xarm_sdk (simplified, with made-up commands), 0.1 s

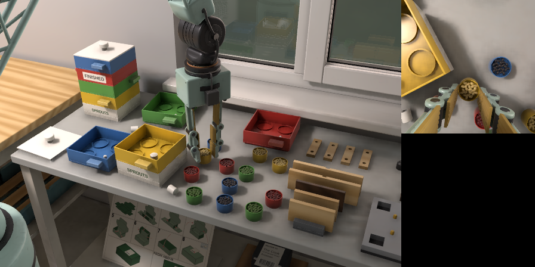R 598 -249 52, 1 0 -100, 78 -63 0, 40. Base. Camera -321 -714 739, 76 39 -52, 44 -90 -3
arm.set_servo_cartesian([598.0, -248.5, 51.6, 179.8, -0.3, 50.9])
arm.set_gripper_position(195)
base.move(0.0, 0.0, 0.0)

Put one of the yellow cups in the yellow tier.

arm.set_servo_cartesian([597.6, -246.9, 96.0, 179.8, -0.3, 50.9])
arm.set_gripper_position(178)
base.move(0.1, 0.0, 0.0)
